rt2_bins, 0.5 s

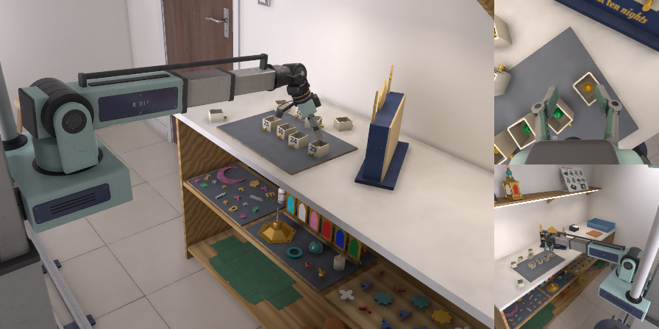R 876 -12 80, 36 -23 -91, -54 -84 1, 64. Base. Camera -218 -1088 801, 52 70 -49, 81 -59 1

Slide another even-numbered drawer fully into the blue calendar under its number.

0 108 209 125 129 128 198 85 128 128 128
